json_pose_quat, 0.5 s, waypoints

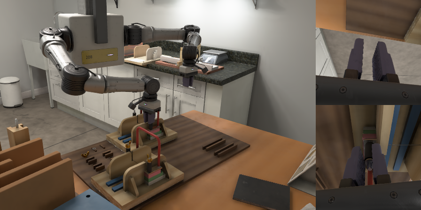R 475 51 149, 1 0 -100, -97 -26 -1, 15. L 378 374 251, 0 0 -100, 9 -100 0, 18. Base. Camera 1475 -659 698, -74 56 -36, 60 80 3
{"right": {"position": [0.475, 0.051, 0.149], "rotation": [0.003, -0.794, 0.608, -0.001], "gripper": 0.015}, "left": {"position": [0.378, 0.374, 0.251], "rotation": [0.002, -0.999, -0.045, 0.000], "gripper": 0.018}, "base": [0.000, 0.000, 0.000]}

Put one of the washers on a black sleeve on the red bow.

{"right": {"gripper": 0.030}, "left": {"position": [0.378, 0.375, 0.251]}}
